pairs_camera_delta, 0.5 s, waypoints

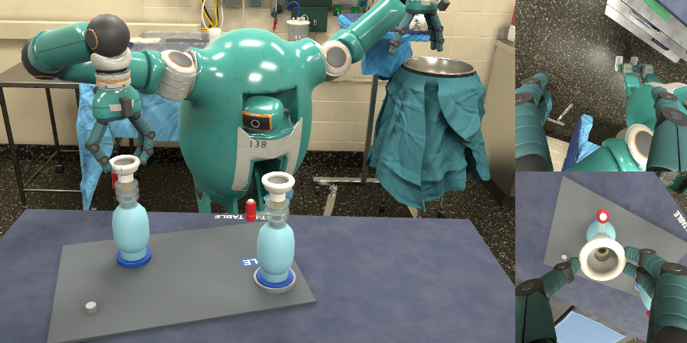R -257 -22 974, -1 90 44, 75 -29 60, 51, tips 0 -33 144, 12 35 146, -12 34 146. L 414 -326 1338, -2 90 43, -90 17 -39, 126, tips 0 75 145, 12 -74 147, -12 -74 147. Base. Camera 647, 1 -90 -44

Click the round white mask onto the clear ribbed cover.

R: position x=+0 y=-4 z=-2 rotation rx=-0.1 ry=+0.0 rz=+0.0 grip=-15 thumb thumb_x=+0 thumb_y=+42 thumb_z=-18 index index_x=+0 index_y=-34 index_z=-11 middle middle_x=+0 middle_y=-33 middle_z=-10 | L: position x=+0 y=+1 z=+0 rotation rx=+0.2 ry=+0.1 rz=-0.2 | base forward=+0 left=+0 turn_left=+0.0
